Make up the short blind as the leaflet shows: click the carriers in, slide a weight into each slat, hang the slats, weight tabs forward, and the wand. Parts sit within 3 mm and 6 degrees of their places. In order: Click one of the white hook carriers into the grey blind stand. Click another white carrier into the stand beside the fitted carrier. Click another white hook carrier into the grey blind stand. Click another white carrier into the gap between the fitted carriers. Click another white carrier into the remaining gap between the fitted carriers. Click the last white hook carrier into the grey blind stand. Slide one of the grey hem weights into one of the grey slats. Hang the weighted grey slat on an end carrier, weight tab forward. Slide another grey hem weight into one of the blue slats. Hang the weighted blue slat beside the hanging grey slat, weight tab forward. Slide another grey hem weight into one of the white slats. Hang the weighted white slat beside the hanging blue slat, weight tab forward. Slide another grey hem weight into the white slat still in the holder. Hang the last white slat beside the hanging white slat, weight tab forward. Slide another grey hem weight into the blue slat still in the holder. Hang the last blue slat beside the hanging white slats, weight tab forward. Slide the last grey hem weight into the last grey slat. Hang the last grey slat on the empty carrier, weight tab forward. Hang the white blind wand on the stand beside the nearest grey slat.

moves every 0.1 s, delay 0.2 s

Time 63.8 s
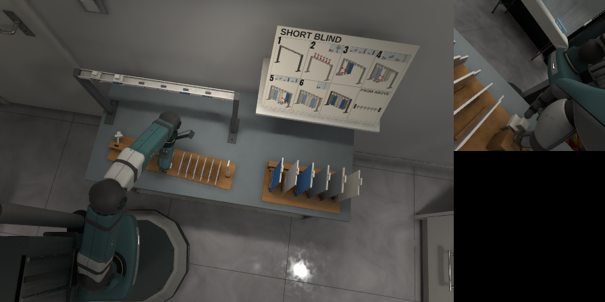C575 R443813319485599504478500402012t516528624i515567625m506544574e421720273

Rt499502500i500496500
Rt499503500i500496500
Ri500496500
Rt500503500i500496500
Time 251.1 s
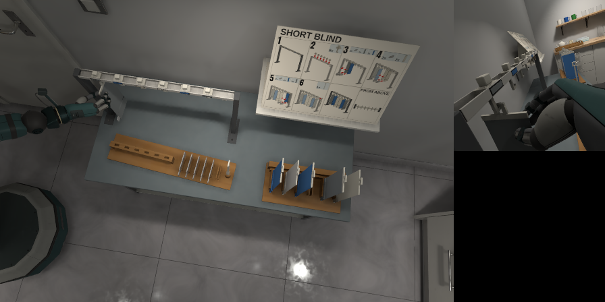C575 R389762369534548581594490467016t515531624i522562625m504562625e273704296

R490504480498501500500
R485508488497500501500
R475516503495497502500
R465524517493494503500
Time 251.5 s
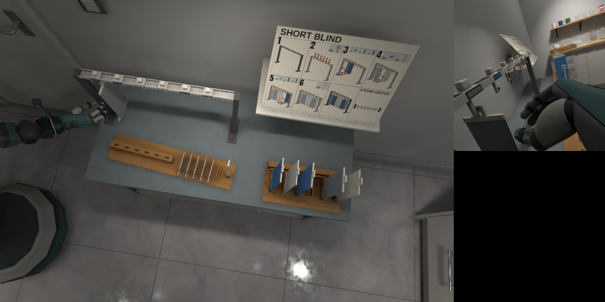C575 R386762360536549579593489465016t515531624i522562625m504562625e272698293

R459528526491492503500
R455531529491490503500m500501500
R454532529491490503500t500504499i499497499m500499500
R454531529491490503500t500500501i499500500m500501500
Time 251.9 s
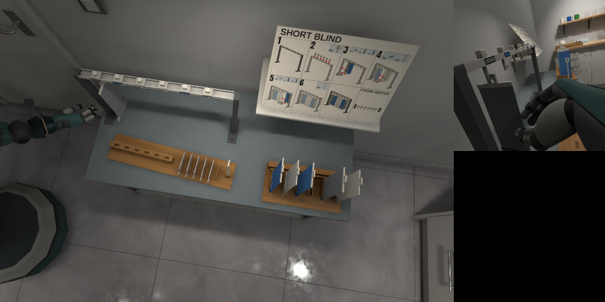C575 R372771364528558577596489473016t515531624i522562625m504562625e268694295

R453531530490489503500t500504499i499497499m500499500
R453532530490489503500t501508498i500495499m500497500
R454532529491489503500t500499500i500501500m500500501
R454531530491488503500
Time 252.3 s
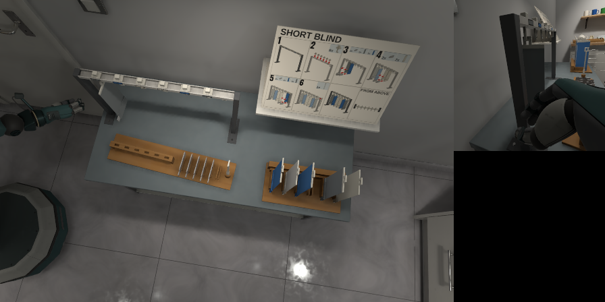C575 R349787377513570570599490492012t515534624i521560625m504562625e263694304

R455530529491488502500m500501500
R458528527492489502500
R464524522493490501500
R471519519494492501500
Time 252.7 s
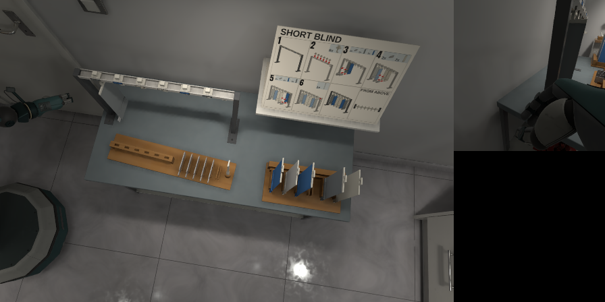C575 R332799387501578562599493508014t515533624i521561625m504562626e260697310

R479514514496494501500
R485509509497496501500
R492504505499498500500
hold
